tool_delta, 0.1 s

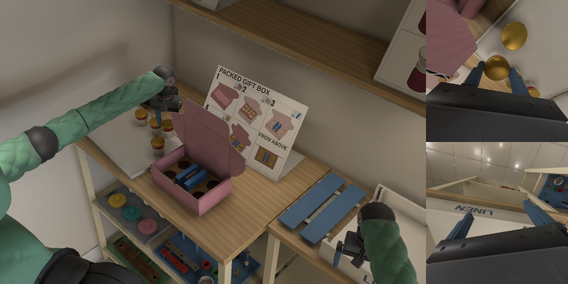R 400 1090 744, 0 100 0, -94 0 35, 110. L -173 1115 1425, 1 100 0, -98 1 22, 54. Base. Camera 1225, 0 65 76, 100 0 0

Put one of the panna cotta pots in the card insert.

R500500500 L514509467500500492490 B500500500
